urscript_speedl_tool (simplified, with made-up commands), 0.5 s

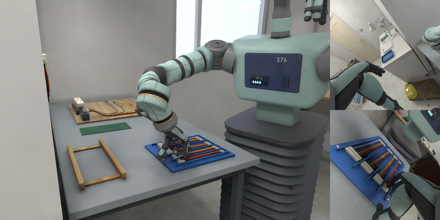R 24 311 614, -15 98 -8, 87 17 45, 28, tips 13 11 90, 13 68 92, 6 37 62. L 291 -56 483, 0 100 0, 68 0 74, 81, tips 13 10 103, 18 -89 104, 3 -90 105. Base. Camera 330, 0 25 97, 100 0 0

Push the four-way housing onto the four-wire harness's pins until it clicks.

right: speedl(in_tool([0.001, 0.039, -0.041, -0.34, 0.00, 0.00]), a=5)
right: rq_move(165)
right: set_thumb([0.000, 0.000, 0.000])
right: set_index([0.000, 0.000, 0.000])
right: set_middle([0.000, 0.000, 0.000])
left: speedl(in_tool([0.000, 0.000, 0.000, 0.00, 0.00, 0.00]), a=5)
left: rq_move(0)
left: set_thumb([0.000, 0.000, 0.000])
left: set_index([0.000, 0.000, 0.000])
left: set_middle([0.000, 0.000, 0.000])
set_base([0.000, 0.000, 0.000])
